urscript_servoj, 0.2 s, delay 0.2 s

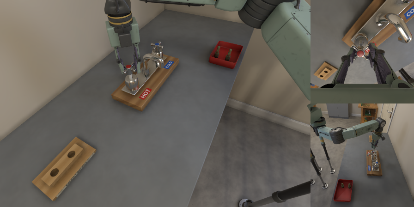R joints 44 106 -85 82 -74 97 78, 791 -15 902, -1 0 -100, -62 -79 0, 37. Torso joints 572. Base. Camera 445 286 1243, 40 -50 -77, -80 -60 -3
servoj([0.7745, 1.8523, -1.4795, 1.4356, -1.2953, 1.7010, 1.3564])
rq_move(177)
set_torso([0.572])
set_base([0.000, 0.000, 0.0000])

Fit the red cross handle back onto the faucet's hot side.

servoj([0.7720, 1.8499, -1.4871, 1.4161, -1.3069, 1.6975, 1.3367])
rq_move(200)
set_base([0.000, 0.000, -0.0002])
